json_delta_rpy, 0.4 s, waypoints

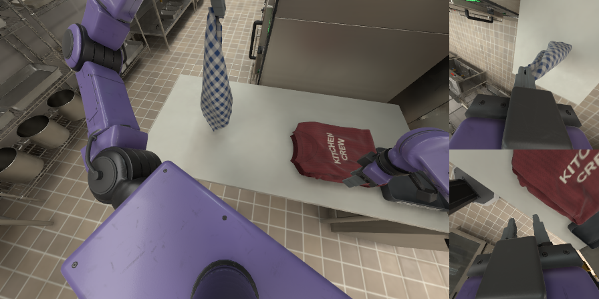R 471 -219 193, 0 0 -100, 95 -30 0, 36. L 518 357 500, 47 15 -87, -80 -35 -49, 2. Base. Head 36 62. Camera 102 38 676, 38 28 -88, 59 -81 0

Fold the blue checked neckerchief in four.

{"right": {"position": {"x": 0.9, "y": 0.6, "z": -0.1}}, "left": {"position": {"x": 18.2, "y": -49.3, "z": -0.1}, "rotation": {"roll": 0.0, "pitch": 0.0, "yaw": -5.0}, "grip": 0.00}, "base": {"forward": 10.5, "left": 0.4, "turn_left": 4.3}, "head": {"pan": -0.1, "tilt": 0.0}}
